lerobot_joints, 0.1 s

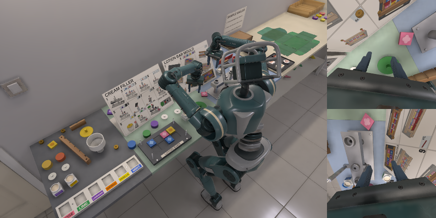R joints 106 53 -85 101 -77 106 -54, 443 -257 178, 0 0 -100, 97 25 0, 55. L joints 115 7 -109 95 -65 74 32, 398 -36 88, 0 0 -100, -75 -66 0, 55. Torso joints 249. Base. Camera -330 757 1056, 55 -39 -73, -62 -78 -5
{"right_j1.pos": 106.0, "right_j2.pos": 53.2, "right_j3.pos": -84.9, "right_j4.pos": 100.9, "right_j5.pos": -76.6, "right_j6.pos": 105.6, "right_j7.pos": -54.2, "right_grip.pos": 50, "left_j1.pos": 115.3, "left_j2.pos": 6.8, "left_j3.pos": -108.7, "left_j4.pos": 95.1, "left_j5.pos": -65.2, "left_j6.pos": 74.1, "left_j7.pos": 32.0, "left_grip.pos": 50, "t1.pos": 249.1, "forward.pos": 0.0, "left.pos": 0.0, "turn_left.pos": 0.0}

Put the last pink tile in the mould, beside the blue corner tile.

{"right_j1.pos": 105.1, "right_j2.pos": 56.1, "right_j3.pos": -85.9, "right_j4.pos": 95.5, "right_j5.pos": -80.0, "right_j6.pos": 105.8, "right_j7.pos": -52.3, "right_grip.pos": 50, "left_j1.pos": 112.6, "left_j2.pos": 3.4, "left_j3.pos": -105.7, "left_j4.pos": 92.7, "left_j5.pos": -67.4, "left_j6.pos": 76.0, "left_j7.pos": 15.2, "left_grip.pos": 50, "t1.pos": 249.1, "forward.pos": 0.0, "left.pos": 0.0, "turn_left.pos": 0.0}
